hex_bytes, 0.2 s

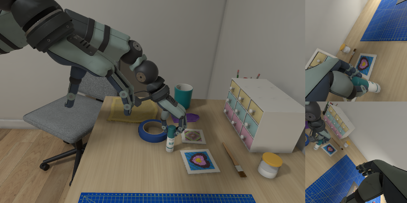R -84 174 303, 0 100 0, 100 0 3, 81, tips 13 -10 103, 18 89 104, 3 90 105, -11 90 102. L 80 385 514, 0 100 1, -95 0 31, 19, tips 13 -22 105, 18 -52 105, 3 -54 106, -10 -53 102. Camera 1208, 2 48 88, 100 -5 0

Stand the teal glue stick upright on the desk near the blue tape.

800800800800800800000800800800800800800800800800800800800800800800800800800F147F58368028008248017FF7C87F7800826801
